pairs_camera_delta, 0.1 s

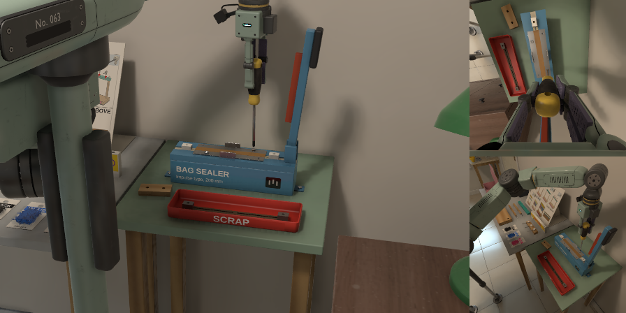R 39 -171 1331, 0 91 41, 34 -38 86, 30. Base. Camera 642, 3 -91 -41

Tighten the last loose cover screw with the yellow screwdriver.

position x=+0 y=+0 z=+0 rotation rx=+0.1 ry=+0.2 rz=+0.1 grip=-30
